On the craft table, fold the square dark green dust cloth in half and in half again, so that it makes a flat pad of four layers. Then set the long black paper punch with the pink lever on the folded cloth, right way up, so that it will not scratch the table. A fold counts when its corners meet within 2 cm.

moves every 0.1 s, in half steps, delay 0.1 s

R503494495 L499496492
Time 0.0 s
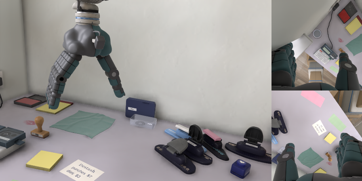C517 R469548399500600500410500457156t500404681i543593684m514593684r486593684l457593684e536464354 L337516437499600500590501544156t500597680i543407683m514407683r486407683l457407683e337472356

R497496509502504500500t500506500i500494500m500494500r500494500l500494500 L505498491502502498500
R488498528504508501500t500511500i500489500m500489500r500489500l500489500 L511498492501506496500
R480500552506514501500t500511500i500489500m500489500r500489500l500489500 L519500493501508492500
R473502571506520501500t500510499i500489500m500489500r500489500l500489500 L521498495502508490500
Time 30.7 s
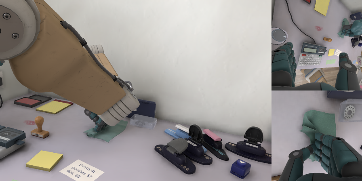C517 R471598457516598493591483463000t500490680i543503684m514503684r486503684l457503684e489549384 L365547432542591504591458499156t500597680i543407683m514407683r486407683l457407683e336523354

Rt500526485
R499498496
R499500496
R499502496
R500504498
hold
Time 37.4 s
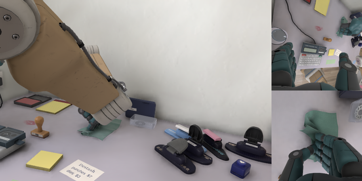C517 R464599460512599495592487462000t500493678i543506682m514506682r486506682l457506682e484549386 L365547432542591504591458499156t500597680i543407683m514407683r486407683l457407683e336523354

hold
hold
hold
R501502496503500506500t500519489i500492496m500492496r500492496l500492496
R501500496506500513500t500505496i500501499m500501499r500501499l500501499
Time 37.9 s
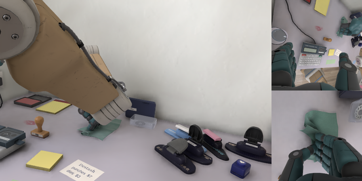C517 R464599460511599496592489462000t500492678i543506682m514506682r486506682l457506682e485549385 L365547432542591504591458499156t500597680i543407683m514407683r486407683l457407683e336523354

R501498496504500516500t500490501i500511500m500510500r500510500l500511500
R501500496502500510500t500484503i500514501m500514501r500514501l500514501
R499500496501500506500i500514501m500513501r500513501
R499498496i500510502m500511502r500511502
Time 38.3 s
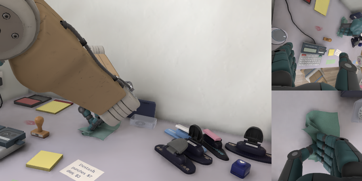C517 R464599460503600498593496462005t500485679i543515682m514515682r486515682l457515682e490549384 L365547432542591504591458499156t500597680i543407683m514407683r486407683l457407683e336523354

Ri500507501m500508501r500508501
R499500496500500502500i500505501m500506501r500506501
Ri500504501
R501502496
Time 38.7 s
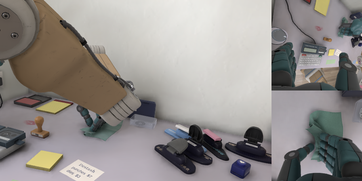C517 R463599460502600499593498463019t500477680i543522683m514522683r486522683l457522683e490548384 L365547432542591504591458499156t500597680i543407683m514407683r486407683l457407683e336523354

Ri500502501m500503501r500503501
R499504496m500502501r500502501
R499504496500502502500i500501501
hold
R501504496500500502500i500500501m500501501r500501501
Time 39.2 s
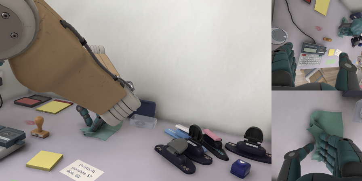C517 R463599460502600499593498462020t500477680i543523684m514523684r486523684l457523684e490548384 L365547432542591504591458499156t500597680i543407683m514407683r486407683l457407683e336523354

Ri500500501m500500501r500500501
Ri500499501
R495504495
R483502493
R472502488501500504500i500499500m500500501r500499500
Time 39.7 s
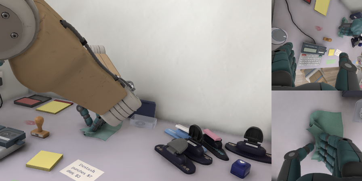C517 R463599460502600499593498462019t500477680i543522684m514522684r486522684l457522684e489549384 L365547432542591504591458499156t500597680i543407683m514407683r486407683l457407683e336523354

R470502486m500499500
R470502486501500504500
R470500486i500499500
R470500488501500504500
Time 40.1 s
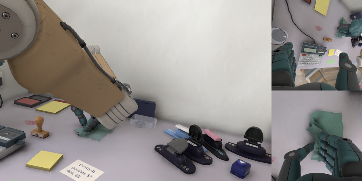C517 R456599459501600500593499462018t500477680i543521684m514521684r486521684l457521684e487551383 L365547432542591504591458499156t500597680i543407683m514407683r486407683l457407683e336523354

R472502490
R478502491501500504500m500499500r500499500
hold
R497502494
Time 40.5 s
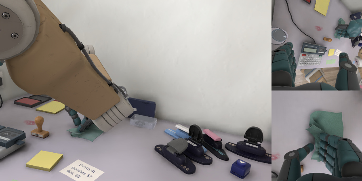C517 R451599457499600501593501462018t500477680i543521684m514521684r486521684l457521684e485552383 L365547432542591504591458499156t500597680i543407683m514407683r486407683l457407683e336523354

hold
hold
R499482496t500494500i500505500m500505500r500505500l500505500
R499460496t500489500i500511500m500512500r500512500l500511500
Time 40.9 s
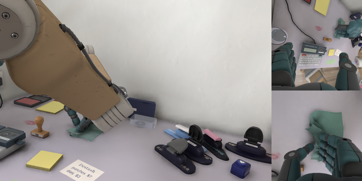C517 R451598457499600500593501462019t500476681i543521684m514521684r486521684l457521684e485552383 L365548432542591504591458499156t500597680i543407683m514407683r486407683l457407683e336523354

R502444500i500510500l500510500
R503440504m500507500r500506500
R505448519m500502500
R509462535
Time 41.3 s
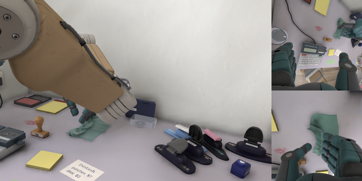C517 R452587459498600501593502462038t500467681i543531684m514531684r486531684l457531684e487546387 L365547432542591504591458499156t500597680i543407683m514407683r486407683l457407683e336523354

R513474547498502498500
R516482550
R511486543
R509488531
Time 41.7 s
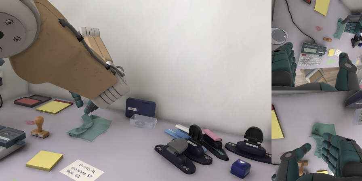C517 R455583470499600498592501462039t500466681i543531684m514531684r486531684l457531684e481539394 L365548433542591504591458499156t500597680i543407683m514407683r486407683l457407683e336524354

R504492516
R502494502
hold
R499496496
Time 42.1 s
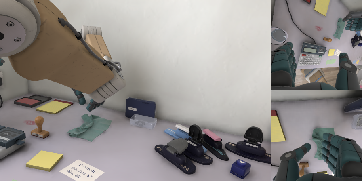C517 R456582472499600499592501462039t500466681i543531684m514531684r486531684l457531684e479538395 L365547432542591504591458499156t500597680i543407683m514407683r486407683l457407683e336524354

R499496496
R499484496e487486506 L499486496e501474504
R500468498e485468506 L499468496e500456502
R500454498e483456507 L499454494e500442502
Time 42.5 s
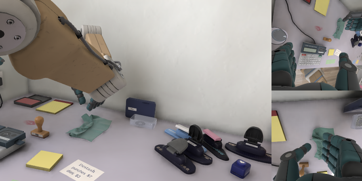C517 R456579473499600499592501462039t500466681i543531684m514531684r486531684l457531684e479535395 L365544433542591504591458499156t500597680i543407683m514407683r486407683l457407683e336520354

R499458494e483456505 L499458494e502444502
R499470494e483466505 L499472494e502454502
Re484482504
hold
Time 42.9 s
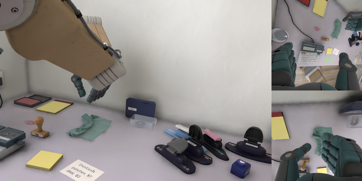C517 R456573472499600499592501462039t500466681i543531684m514531684r486531684l457531684e479529395 L365538432542591504591458499156t500597680i543407683m514407683r486407683l457407683e336514354

hold
hold
hold
R490504475502496500500t500503500i500497500m500497500r500497500l500497500
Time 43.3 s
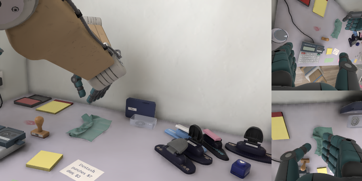C517 R456574472499600500592501462039t500466681i543531684m514531684r486531684l457531684e479529395 L365539432542591504591458499156t500597680i543407683m514407683r486407683l457407683e336514354

R479516455502492502500t500505498i500497499m500497499r500497499l500497499
R468528438500490502500t500503500i500497500m500497500r500497500l500497500
R465532429500488502500t500505498i500497499m500497499r500497499l500497499
R462534425500486502500t500510497i500496499m500496499r500496499l500496499
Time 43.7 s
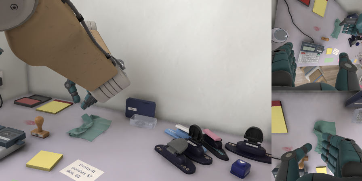C517 R450580461499600501595502469032t500470680i543528683m514528683r486528683l457528683e483539387 L365539432542591504591458499156t500597680i543407683m514407683r486407683l457407683e336514354

R462534425501486504500t500500501i500499500m500499500r500499500l500499500
R470536440500490502500i500501500m500501500r500501500l500501500
R479538455498494500500i500502501m500502501r500502501l500502501
R485538470497496496500t500497501
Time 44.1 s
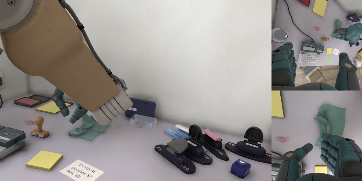C517 R443590447498600501597502477031t500471680i543527683m514527683r486527683l457527683e484549378 L365539432542591504591458499156t500597680i543407683m514407683r486407683l457407683e336514354

R489536479497498494500
R492534485497500492500
R494530487
R496516490499500496500
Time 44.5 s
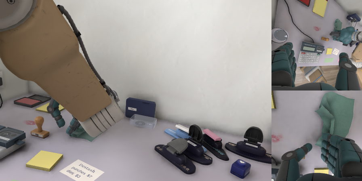C517 R441598445502600499597498477033t500470680i543528684m514528684r486528684l457528684e479554375 L365539432542591504591458499156t500597680i543407683m514407683r486407683l457407683e336514354

hold
hold
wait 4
R500494500
hold
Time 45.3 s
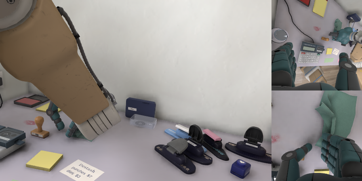C517 R441598445503600499597497477033t500470680i543528684m514528684r486528684l457528684e478554375 L365539432542591504591458499156t500597680i543407683m514407683r486407683l457407683e336514354

hold
hold
R499498496
R501500496
R500502498
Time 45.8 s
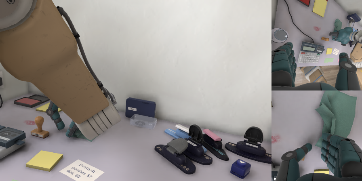C517 R441598445503600499597497477033t500470680i543528684m514528684r486528684l457528684e478554375 L365539432542591504591458499156t500597680i543407683m514407683r486407683l457407683e336514354

R500502498
R499500496
R499500496
R500502498
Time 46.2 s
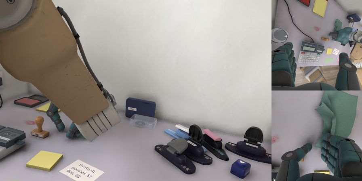C517 R441599445503600499597497477033t500470680i543528684m514528684r486528684l457528684e478555375 L365539432542591504591458499156t500597680i543407683m514407683r486407683l457407683e336514354

R500502498
hold
R500502498
Ri500499500m500499500r500499500
Rt500499500
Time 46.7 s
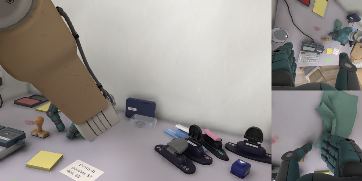C517 R441599445503600500597497477032t500470680i543528684m514528684r486528684l457528684e478555375 L365539432542591504591458499156t500597680i543407683m514407683r486407683l457407683e336514354

hold
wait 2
R501502496t500503500i500495500m500495500r500495500l500496500
R503500495t500505500i500494500m500494500r500494500l500494500
R505500495
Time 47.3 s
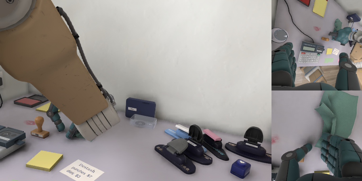C517 R442599445503600500597497477029t500470680i543526684m514526684r486526684l457526684e478555375 L365539432542591504591458499156t500597680i543407683m514407683r486407683l457407683e336514354

R505500495t500505500i500495500m500495500r500495500l500495500
R505500495t500505500i500495500m500495500r500495500l500495500
R507500495t500505500i500495500m500495500r500495500l500495500
R507500495t500505500i500495500m500495500r500495500l500495500
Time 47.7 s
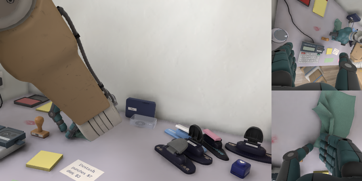C517 R443599445503600500597497477018t500476680i543519684m514519684r486519684l457519684e479554374 L365539432542591504591458499156t500597680i543407683m514407683r486407683l457407683e336514354

R505500493t500505500i500495500m500495500r500495500l500495500
R505500493t500505500i500495500m500495500r500495500l500495500
R505500495t500505500i500495500m500495500r500495500l500495500
R505500495t500505500i500495500m500495500r500495500l500495500
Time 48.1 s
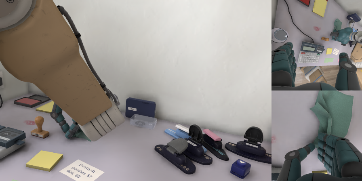C517 R444599445504600500597497477007t500481680i543513683m514513683r486513683l457513683e481554374 L365539432542591504591458499156t500597680i543407683m514407683r486407683l457407683e336514354

R505500493t500505500i500495500m500495500r500495500l500495500
R505500493t500505500i500495500m500495500r500495500l500495500
R507502495t500505500i500496500m500496500r500496500l500495500
R507500495t500505500i500496500m500496500r500496500l500496500
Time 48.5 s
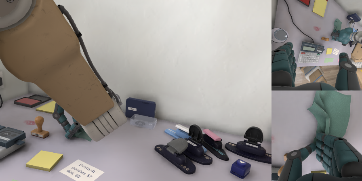C517 R446599444503600500597497477000t500485680i543507683m514507683r486507683l457507683e482554373 L365539432542591504591458499156t500597680i543407683m514407683r486407683l457407683e336514354

R505500495t500505500i500497500m500497500r500497500l500497500
R505502495t500505499
Rt500506499
Rt500504499
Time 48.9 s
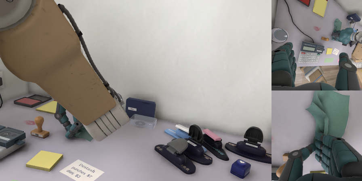C517 R447599444503600500597497477000t500487681i543505683m514505683r486505683l457505683e483554373 L365539432542591504591458499156t500597680i543407683m514407683r486407683l457407683e336514354

R501500496t500514494i500495498m500495498r500495498l500495498
Rt500524488i500490496m500490496r500490496l500490496
R501502496t500529483i500488494m500488494r500488494l500488494
hold
hold
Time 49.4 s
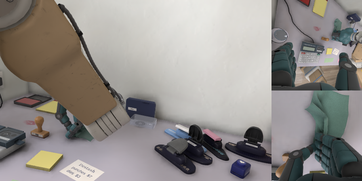C517 R447599444503600500597497477000t500490680i543503683m514503683r486503683l457503683e484554373 L365539432542591504591458499156t500597680i543407683m514407683r486407683l457407683e336514354

L499498496
hold
R499494496
R501482494
R505474493501504506500
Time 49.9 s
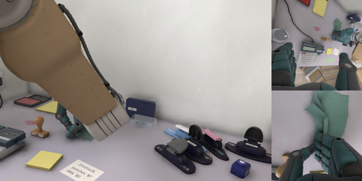C517 R447599444503600499597497477000t500490680i543503683m514503683r486503683l457503683e484553373 L365539433542591504591458499156t500597680i543407683m514407683r486407683l457407683e336514354

R511468492502510512500
R515470492504512516500i500489495m500489495r500489495l500489495
R515474492504512516500
R509482493502508512500
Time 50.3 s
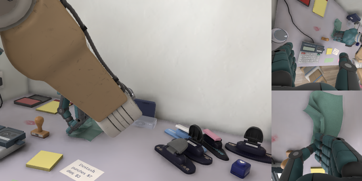C517 R449593443495600502595506470000t500490680i543503683m514503683r486503683l457503683e495548372 L365539432542591504591458499156t500597680i543407683m514407683r486407683l457407683e336514354

hold
Rt500500501i500504500m500504500r500504500l500504500
R498496498t500500501
Rt500503499i500502500m500502500r500502500l500502500
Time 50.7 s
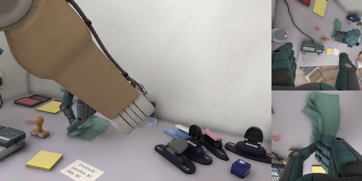C517 R450592443491600503594509468000t500489680i543505683m514505683r486505683l457505683e497547371 L365539432542591504591458499156t500597680i543407683m514407683r486407683l457407683e336514354

Rt500510496i500497499m500497499r500497499l500497499
Rt500508496i500497499m500497499r500497499l500497499
Rt500503498i500498499m500499499r500499499l500498499
Rt500500499i500499500m500501500r500501500l500500499
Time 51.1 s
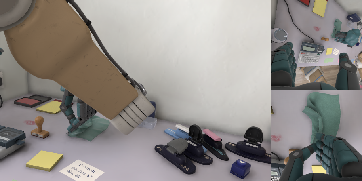C517 R450592443491600503594509468000t500489680i543507683m514507683r486507683l457507683e497547371 L365539432542591504591458499156t500597680i543407683m514407683r486407683l457407683e336514354

Rt500499500i500501500l500501500
Rt500500499i500499500l500499500
Rt500501499i500499500l500499500
Rt500502499
hold
R502484502t500498500i500502500m500503500r500503500l500502500
R505468509t500486501i500514501m500515501r500515501l500514501
R506460525500502498500t500475501i500524501m500520501r500520501l500524501
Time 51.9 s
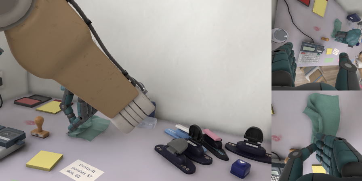C517 R450589444491600503594509468000t500487680i543511684m514511684r486511684l457511684e498545373 L365539432542591504591458499156t500597680i543407683m514407683r486407683l457407683e336514354

R506460540497506494500t500474501i500519500m500524500r500524500l500519500
R502472554497510492500i500517499m500517499r500517499l500517499
R500486563496514490500
R500494567496516488500
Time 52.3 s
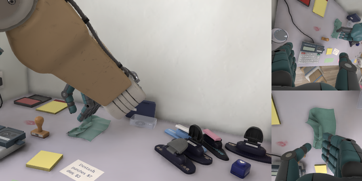C517 R452584455496600500592504461044t500464681i543534683m514534683r486534683l457534683e489541383 L365539433542591504591458499156t500597680i543407683m514407683r486407683l457407683e336514354

R500494569496516486500i500502500m500502500r500502500l500502500
R500494567498516486500
R498494565498516486500
R498496555500512488500
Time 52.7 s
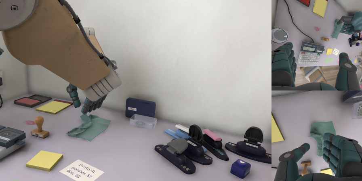C517 R452584471504600495587494450049t500461681i543536683m514536683r486536683l457536683e472533395 L365539432542591504591458499156t500597680i543407683m514407683r486407683l457407683e336514354

R500494540500508490500
R501496520501506494500
hold
hold
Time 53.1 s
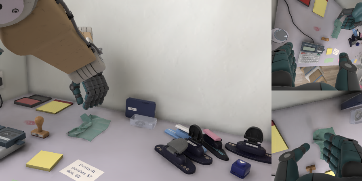C517 R452583477508599493584489447049t500461681i543536683m514536683r486536683l457536683e465527399 L365539432542591504591458499156t500597680i543407683m514407683r486407683l457407683e336514354

hold
R499496496
hold
hold
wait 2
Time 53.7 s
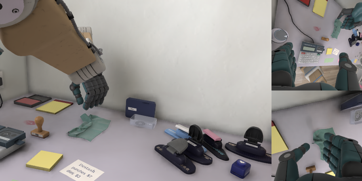C517 R452584477509599494584490447049t500461681i543536683m514536683r486536683l457536683e465527399 L365539432542591504591458499156t500597680i543407683m514407683r486407683l457407683e336514354

R501494492
hold
hold
R499496494502502500500
R497496494502516500500
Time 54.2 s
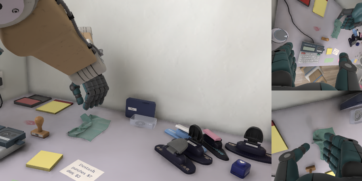C517 R452583477509599494584490447049t500461681i543536683m514536683r486536683l457536683e466528399 L365539432542591504591458499156t500597680i543407683m514407683r486407683l457407683e336514354

R495498493502532500500
R493500493504550497500
R493502491506562497500
R493502491506568499500
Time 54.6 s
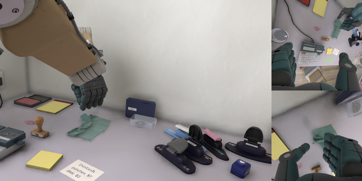C517 R451584476508599494565490424049t500461681i543536683m514536683r486536683l457536683e465529398 L365539432542591504591458499156t500597680i543407683m514407683r486407683l457407683e336514354

R493502491506570499500
R491502491508570497500
R491504491508570497500
R493504491506570499500
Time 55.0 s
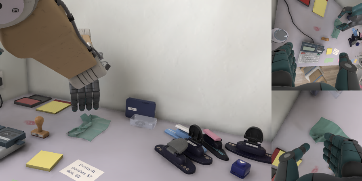C517 R449586475507600496517494402049t500461681i543536683m514536683r486536683l457536683e466531397 L365539432542591504591458499156t500597680i543407683m514407683r486407683l457407683e336514354

R493502491506570499500
R495502493506566497500
R495504493504560497500
R495510493504544499500
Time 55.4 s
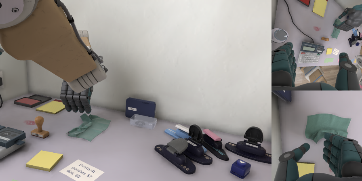C517 R448588475507600497466499406049t500461681i543536683m514536683r486536683l457536683e466533396 L365539432542591504591458499156t500597680i543407683m514407683r486407683l457407683e336514354

R495516493502524500500
R497524492502510500500
R497528494
R499530494500500500500
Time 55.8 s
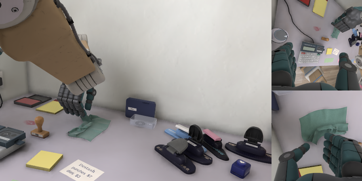C517 R447593474507600497451501413049t500461681i543536683m514536683r486536683l457536683e465535395 L365539432542591504591458499156t500597680i543407683m514407683r486407683l457407683e336514354

R499524496
R499512496
hold
hold
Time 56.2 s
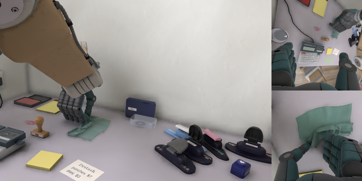C517 R447598474507600497451500413049t500461681i543536683m514536683r486536683l457536683e464536395 L365539432542591504591458499156t500597680i543407683m514407683r486407683l457407683e336514354

Rt500504499i500498500m500498500r500498500l500498500
Rt500506499i500495500m500495500r500495500l500495500
hold
Rt500505500i500495500m500495500r500495500l500495500
R499494496t500505500i500495500m500495500r500495500l500495500
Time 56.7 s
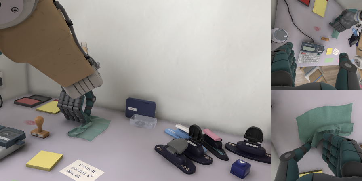C517 R447598474506600497451500413039t500466680i543531683m514531683r486531683l457531683e464536395 L365539432542591504591458499156t500597680i543407683m514407683r486407683l457407683e336514354

Rt500505500i500495500m500495500r500495500l500495500
Rt500505500i500496500m500496500r500496500l500496500
Rt500505500i500496500m500496500r500496500l500496500
Rt500505500i500496500m500496500r500496500l500496500
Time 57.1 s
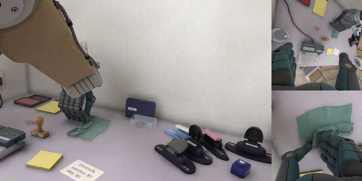C517 R447598474506600497451500413029t500471680i543526683m514526683r486526683l457526683e464536395 L365539432542591504591458499156t500597680i543407683m514407683r486407683l457407683e336514354

Rt500505500i500496500m500496500r500496500l500496500
Rt500504500i500496500m500496500r500496500l500496500
Rt500504500i500496500m500496500r500496500l500496500
Rt500504500i500496500m500496500r500496500l500496500
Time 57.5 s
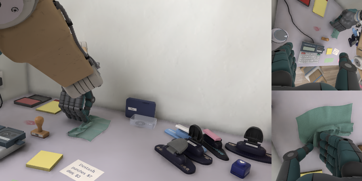C517 R447598474506600497451500413018t500476680i543520683m514520683r486520683l457520683e464536395 L365539432542591504591458499156t500597680i543407683m514407683r486407683l457407683e336514354

Rt500504500i500496500m500496500r500496500l500496500
Rt500504500i500496500m500496500r500496500l500496500
Rt500504500i500496500m500496500r500496500l500496500
Rt500504500i500496500m500496500r500496500l500496500
